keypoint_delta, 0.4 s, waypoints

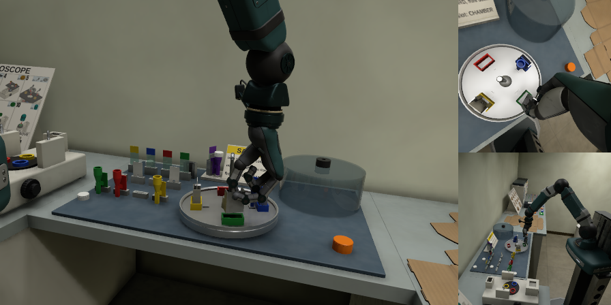R 26 227 552, -61 79 -8, 79 61 9, 0, tips 19 46 118, 20 42 64, 5 47 117. Base. Camera 313, 2 26 97, 100 -7 0

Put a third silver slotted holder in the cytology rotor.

R505510499494496522493497517t498500500i500500500m500500500 B500500500
